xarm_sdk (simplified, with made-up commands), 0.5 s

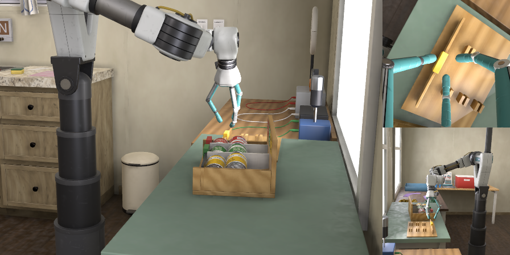R 462 203 94, 1 36 -93, 100 -4 0, 40, tips 0 -27 199, 22 13 200, -23 13 200. Base. Camera 615 -1497 441, -16 96 -21, 99 16 1
arm.set_servo_cartesian([462.1, 202.9, 93.6, -179.8, -20.8, 87.9])
arm.set_gripper_position(195)
arm.move_thumb(0.0, -27.0, 199.0)
arm.move_index(22.5, 13.2, 199.6)
arm.move_middle(-22.9, 13.0, 199.9)
base.move(0.0, 0.0, 0.0)

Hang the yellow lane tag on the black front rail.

arm.set_servo_cartesian([461.8, 202.3, 51.8, -179.2, -20.8, 87.7])
arm.set_gripper_position(196)
arm.move_thumb(0.0, -26.9, 199.0)
arm.move_index(22.3, 13.0, 199.5)
arm.move_middle(-22.9, 12.8, 199.9)
base.move(0.0, 0.2, 0.0)
